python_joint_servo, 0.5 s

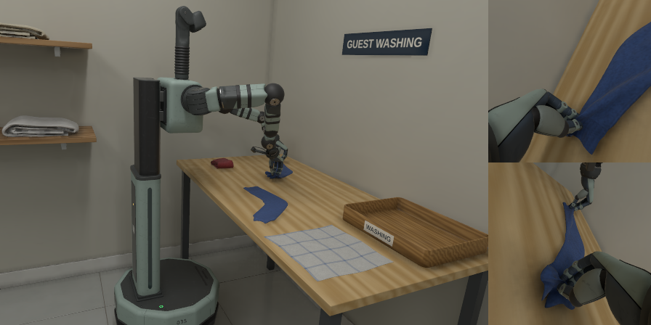R joints 104 25 35 104 13 23 -50, 509 -113 23, -1 -1 -100, 88 47 -1, 0, tips 14 29 102, 18 42 103, 3 40 104, -10 39 102. L joints 78 9 82 28 40 -4 -90, 689 125 22, -5 2 -100, -92 40 5, 0, tips 13 -30 106, 19 -41 105, 4 -42 106, -11 -38 102. Torso joints 760. Base. Camera -413 -1659 548, 42 87 -26, 90 -42 6
right.servo_j([1.822, 0.440, 0.602, 1.823, 0.220, 0.408, -0.872])
right.gripper.move(0.000)
right.move_thumb(0.014, 0.029, 0.102)
right.move_index(0.018, 0.042, 0.103)
right.move_middle(0.003, 0.040, 0.104)
right.move_ring(-0.010, 0.039, 0.102)
left.servo_j([1.353, 0.158, 1.423, 0.496, 0.691, -0.075, -1.578])
left.gripper.move(0.000)
left.move_thumb(0.013, -0.030, 0.106)
left.move_index(0.019, -0.041, 0.105)
left.move_middle(0.004, -0.042, 0.106)
left.move_ring(-0.011, -0.038, 0.102)
torso.move(0.760)
base.move(0.000, 0.000, 0.000)

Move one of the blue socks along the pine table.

right.servo_j([2.082, 0.503, 0.637, 2.083, 0.388, 0.401, -0.723])
right.move_thumb(0.015, 0.048, 0.096)
right.move_index(0.017, 0.030, 0.099)
right.move_middle(0.004, 0.032, 0.102)
right.move_ring(-0.010, 0.038, 0.102)
left.servo_j([1.501, 0.432, 1.523, 1.088, 0.881, 0.153, -1.376])
left.move_thumb(0.015, -0.058, 0.094)
left.move_index(0.016, -0.027, 0.099)
left.move_middle(0.004, -0.033, 0.102)
